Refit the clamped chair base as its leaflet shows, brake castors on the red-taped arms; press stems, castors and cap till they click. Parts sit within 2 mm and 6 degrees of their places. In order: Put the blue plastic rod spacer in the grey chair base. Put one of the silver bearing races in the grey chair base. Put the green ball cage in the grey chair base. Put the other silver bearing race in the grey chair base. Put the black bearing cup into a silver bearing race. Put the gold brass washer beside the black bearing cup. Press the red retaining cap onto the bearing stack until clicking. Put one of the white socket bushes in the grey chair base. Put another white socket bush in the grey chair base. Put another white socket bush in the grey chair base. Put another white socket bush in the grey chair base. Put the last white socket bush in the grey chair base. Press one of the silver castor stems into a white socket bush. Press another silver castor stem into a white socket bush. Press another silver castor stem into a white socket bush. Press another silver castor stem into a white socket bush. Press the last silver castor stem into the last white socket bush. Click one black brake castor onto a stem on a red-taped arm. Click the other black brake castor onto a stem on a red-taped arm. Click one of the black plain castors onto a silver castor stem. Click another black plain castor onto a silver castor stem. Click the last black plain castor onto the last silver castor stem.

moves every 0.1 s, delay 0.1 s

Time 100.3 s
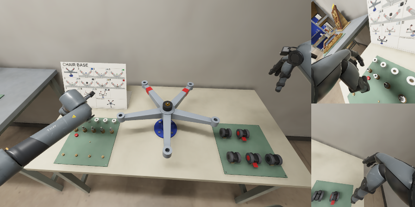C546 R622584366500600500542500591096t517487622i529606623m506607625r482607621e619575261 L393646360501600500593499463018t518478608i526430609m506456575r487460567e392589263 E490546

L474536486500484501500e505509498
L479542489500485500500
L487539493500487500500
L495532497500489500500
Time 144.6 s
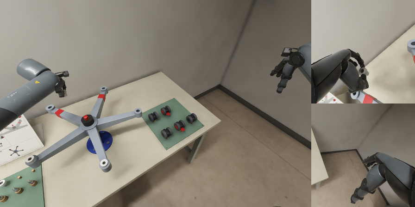C545 R628584360500600500546500589096t517487622i529606623m506607625r482607621e621575256 L387616387501600500543500410009t517472607i525438609m506455563r487458557e387570274 E492546

E601491
E603491
E583493
E550496
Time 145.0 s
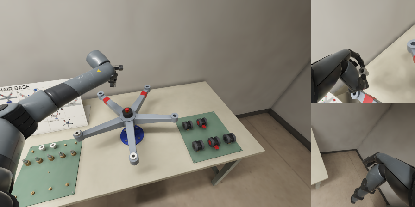C543 R669585298500600500578500563096t517487622i529606623m506607625r482607621e621576205 L459617418501600500503500400009t517472607i525438609m506455563r487458557e414571314 E516544

hold
hold
hold
hold
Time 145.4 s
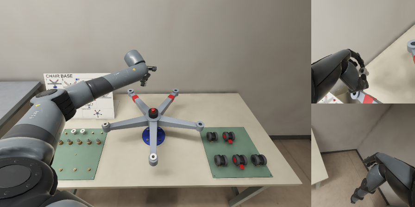C543 R676585276500600500585500553096t517487622i529606623m506607625r482607621e617576190 L482617421501600500491500400009t517472607i525438609m506455563r487458557e425571324 E523543

hold
hold
L495496499
L489493499
L480495498500499500500
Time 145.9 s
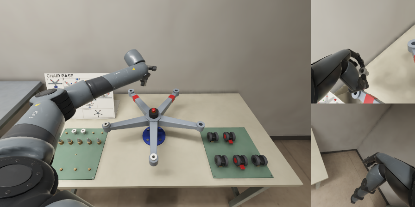C543 R676585276500600500585500553096t517487622i529606623m506607625r482607621e617576190 L480616421500600500491500400009t517472607i525438609m506455563r487458557e423570323 E523543

L471500497
L463503497500499500500
L462506497500499500500
L468509497499499500500
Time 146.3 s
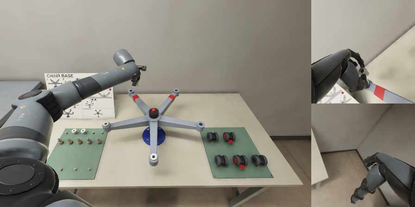C543 R676585276500600500585500553096t517487622i529606623m506607625r482607621e617576190 L466617419500600500493500400009t517472607i525438609m506455563r487458557e414569319 E523543

L477510498
L488510499
L496510500
L500506500
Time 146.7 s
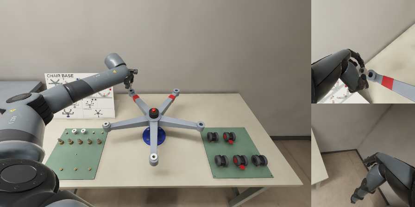C543 R676585276500600500585500553096t517487622i529606623m506607625r482607621e617576190 L459621419500600500493500400009t517472607i525438609m506455563r487458557e411570317 E523543

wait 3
L500500500
hold
hold
L501503500
L502506499500500501500
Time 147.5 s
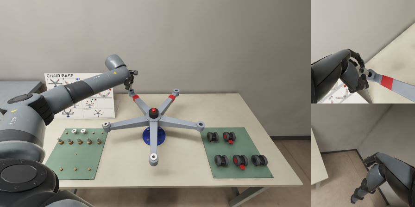C543 R676585276500600500585500553096t517487622i529606623m506607625r482607621e617576190 L459622419500600500493500400009t517472607i525438609m506455563r487458557e411570317 E523543

L502508499
L501508500
L500509500
L500510500
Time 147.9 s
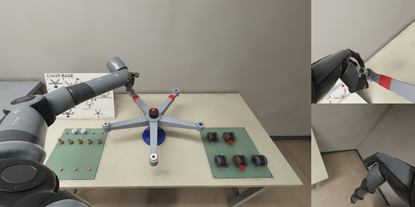C543 R676585276500600500585500553096t517487622i529606623m506607625r482607621e617576190 L460625419499600499493499400009t517472607i525438609m506455563r487458557e412572317 E523543

L500510500
L500510500
L500506500
hold
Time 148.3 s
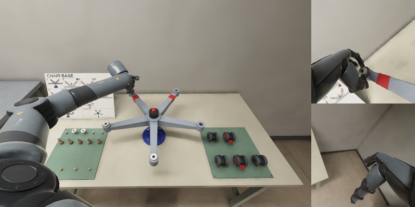C543 R676585276500600500585500553096t517487622i529606623m506607625r482607621e617576190 L460630419499600499493499400009t517472607i525438609m506455563r487458557e413573317 E523543

hold
Lt501498499i500503499
Lt500501500i500501500
Li500499500
Lt500502500i500498500
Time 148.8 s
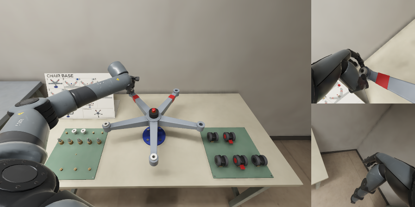C543 R676585276500600500585500553096t517487622i529606623m506607625r482607621e617576190 L460630419499600500493500400010t517473608i525437609m506455563r487458557e413573317 E523543

Lt500502500i500498500
Lt500503501i500497500
Lt500508501i501491500m500501504r500501504
Lt500509501i501490500m500500506r500502506
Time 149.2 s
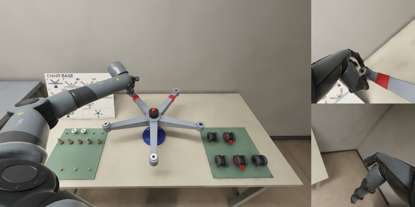C543 R676585276500600500585500553096t517487622i529606623m506607625r482607621e617576190 L460630419499600500493500400014t517475608i526434609m506455563r487458557e413573317 E523543

Lt500508501i500494500m500500506r500502506
Lt500502499i500499500m500500506r500500506
Lt501498499m500500505r500500504
Lt501497499m500501505r500500503
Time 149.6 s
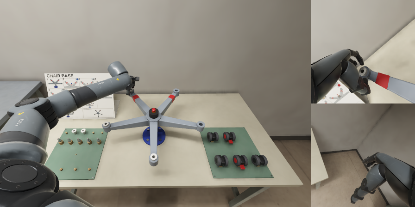C543 R676585276500600500585500553096t517487622i529606623m506607625r482607621e617576190 L460630419499600499493499400025t517483608i526427609m506456571r487460564e413573317 E523543

Lt500497500i500501500
Lr500500501
L500495500
L500488500
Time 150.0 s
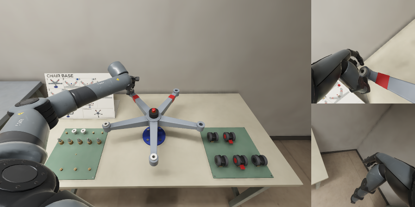C543 R676585276500600500585500553096t517487622i529606623m506607625r482607621e617576190 L460630419499600499493499400021t517480608i526428609m506456575r487460566e413573317 E523543

L498481499e495488501
L494477499500502500500
L485481497500504500500
L474490494499505500500
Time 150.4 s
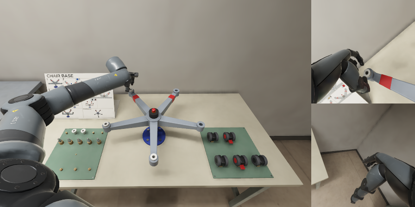C543 R676585276500600500585500553096t517487622i529606623m506607625r482607621e617576190 L458621419499600500491500400021t517479608i526428609m506457575r487460566e409568316 E523543

L464499492499508500500
L455507490500511499500
L451514489500512499500
L450518488500511500500
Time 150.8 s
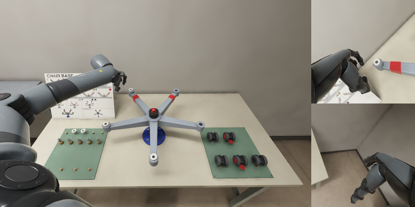C543 R676585276500600500585500553096t517487622i529606623m506607625r482607621e617576190 L442622415500600499478499402021t517479608i526428609m506457575r487460566e399563308 E523543

L451519486500509500500
L452519484500509500500
L453520482500509500500
L454520479500509500500
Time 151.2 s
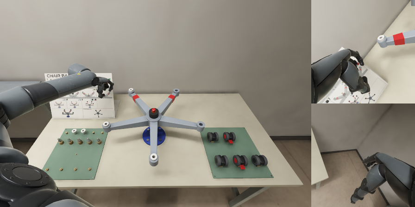C543 R676585276500600500585500553096t517487622i529606623m506607625r482607621e617576190 L421630408500600500464500407021t517479608i526428609m506457575r487460566e392560301 E523543

L455520476500509500500
L458520473499509500500
L459520471499508500500
L461520468499509500500
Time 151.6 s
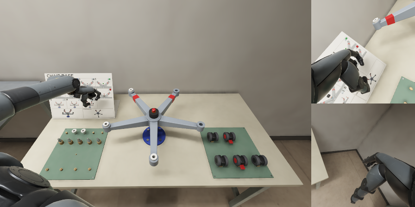C543 R676585276500600500585500553096t517487622i529606623m506607625r482607621e617576190 L402639398500600500451500413021t517479608i526428609m506457575r487460566e388559294 E523543

L462521467500510500500e493503487
L464524467500511500500e495509489
L466528469499511500500e498519490
L470533472499510500500
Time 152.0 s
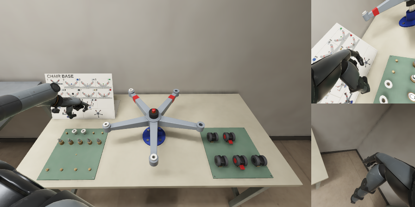C543 R676586276500600500585500553096t517487622i529606623m506607625r482607621e617577190 L386649384500600500439501421021t517479608i526428609m506457575r487460566e385564288 E523543

L477533479500508500500
L485532486500506501500
L493526493499504501500
L498519498499502500500
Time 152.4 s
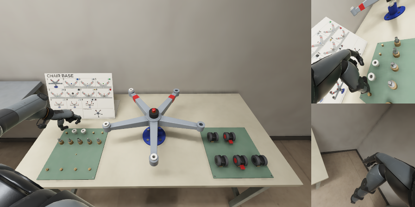C543 R676585276500600500585500553096t517487622i529606623m506607625r482607621e618576190 L377663375500600500430501428021t517479608i526428609m506457575r487460566e389575289 E523543

L500511500500501500500
hold
hold
hold
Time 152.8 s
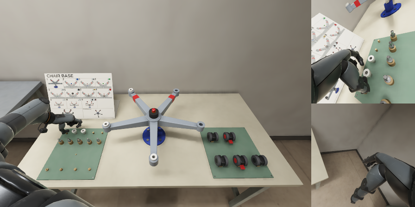C543 R676585276500600500585500553096t517487622i529606623m506607625r482607621e617576190 L377667375501600500429501429021t517479608i526428609m506457575r487460566e390578290 E523543

L500500500
hold
hold
L501506500
L502512500
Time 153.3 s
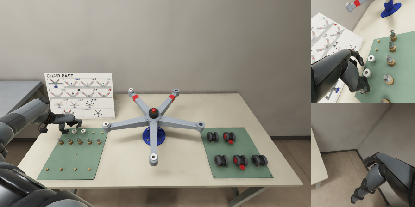C543 R676585276500600500585500553096t517487622i529606623m506607625r482607621e617576190 L377668375500600500430500429021t517479608i526428609m506457575r487460566e391578291 E523543

L502513500500500501500
L501510501
L500506500
hold
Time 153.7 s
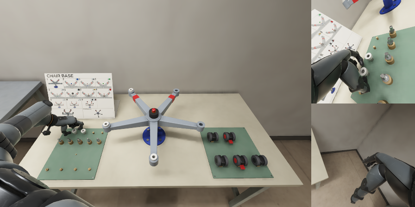C543 R676585276500600500585500553096t517487622i529606623m506607625r482607621e617576190 L377672375500600500429500429021t517479608i526428609m506457575r487460566e393581292 E523543

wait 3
Lt500498500i500503500
Lt500496500i499505500
hold
Lt500497500i499505500
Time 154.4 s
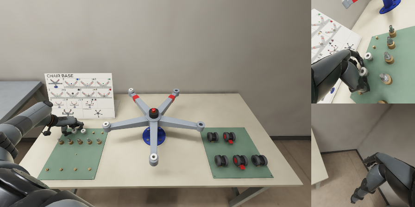C543 R676585276500600500585500553096t517487622i529606623m506607625r482607621e617576190 L377673375499600500430500429017t517477608i526431609m506457575r487460566e393581292 E523543

Lt500498500i499505500
Lt500498500i499505500
Lt500497500i500505500
Lt500501500i500501500
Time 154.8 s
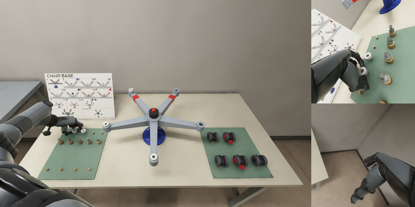C543 R676585276500600500585500553096t517487622i529606623m506607625r482607621e617576190 L377673375499600500430500429012t517475608i525437609m506457575r487460566e393581292 E523543

Lt500499499i500502499m500500499r500500499
Lt501496498i500504497m500500497r500500497
Lt501494498i500505497
L500499500m500500497r500500497
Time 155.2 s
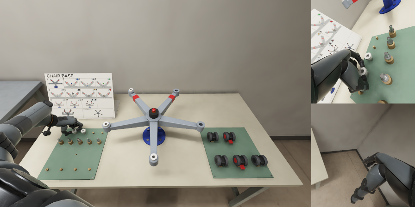C543 R676585276500600500585500553096t517487622i529606623m506607625r482607621e617576190 L377672375499600500430500429010t517474607i525438608m506456573r487460565e393581292 E523543

L500498500t500494498i499506498m500500497r500500497
L500493500m500500497r500500497
L500487500t501495498m500500497r500500497
L502479500
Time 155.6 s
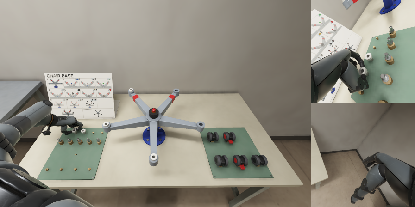C543 R676585276500600500585500553096t517487622i529606623m506607625r482607621e617576190 L377670375499600500430500429009t517472607i525438609m506456569r487460561e391579291 E523543

L506472501i499507497m500500497r500499497e485475490
L516466502500499499500e484467490
L527464503
L537466503m500500497r500499498
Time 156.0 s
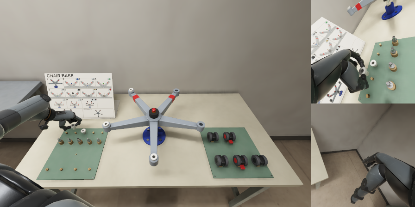C543 R676585276500600500585500553096t517487622i529606623m506607625r482607621e617576190 L382658376500600500430500428009t517472607i525437609m506456566r487459558e385566286 E523543

L543469504
L546474505
L548477506500499499500m500499499r500499500
L549479506
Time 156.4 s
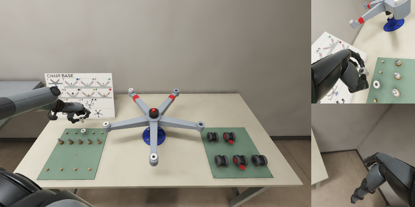C543 R676585276500600500585500553096t517487622i529606623m506607625r482607621e617576190 L401645378500600500430500428009t517472607i525437609m506456564r487458556e384552286 E523543

L550481505
L550482506
L550483507
L550484508
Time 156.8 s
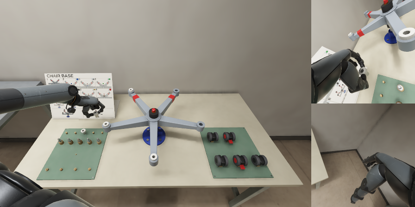C543 R676585276500600500585500553096t517487622i529606623m506607625r482607621e617576190 L423637380500600500431499428009t517472607i525437609m506455563r486457557e385546290 E523543

L550484508
L550483510500499499500
L550483511
L550483512501499500500
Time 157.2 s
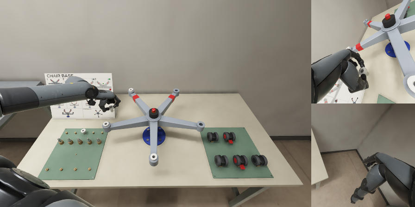C543 R676585276500600500585500553096t517487622i529606623m506607625r482607621e617576190 L444630384500600499431499427009t517472607i525437609m506455563r486457557e388553295 E523543

L549484514
L548483516
L547483516
L547483517e527518527
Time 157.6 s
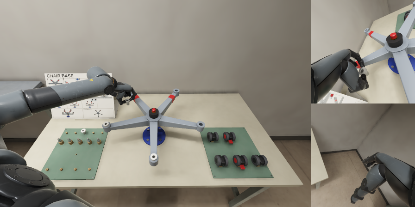C543 R676585276500600500585500553096t517487622i529606623m506607625r482607621e617576190 L466623390500600500432500427009t517472607i525437609m506455563r486457557e396564305 E523543

L547484518500499500500e531515528
L546483520e535513528
L546483521e538510527
L546484522e540505525
